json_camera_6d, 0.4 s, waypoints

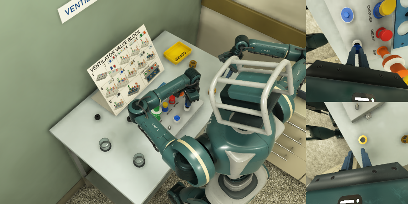R 370 -133 1492, -21 68 71, -58 -67 47, 24. L 180 1 1475, 1 57 82, -36 -76 54, 11. Base. Camera 1299, -1 -58 -82
{"right": {"position": [0.370, -0.133, 1.492], "rotation": [-0.786, 0.317, -0.531, -0.583, -0.665, 0.466], "gripper": 0.024}, "left": {"position": [0.180, 0.001, 1.475], "rotation": [-0.932, 0.304, -0.195, -0.361, -0.763, 0.537], "gripper": 0.011}, "base": [0.000, 0.000, 0.000]}

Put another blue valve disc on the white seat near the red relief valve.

{"right": {"position": [0.370, -0.133, 1.491], "rotation": [-0.786, 0.317, -0.531, -0.583, -0.665, 0.466], "gripper": 0.024}, "left": {"position": [0.179, 0.007, 1.483], "rotation": [-0.934, 0.294, -0.203, -0.357, -0.766, 0.534], "gripper": 0.009}, "base": [0.000, 0.000, 0.000]}
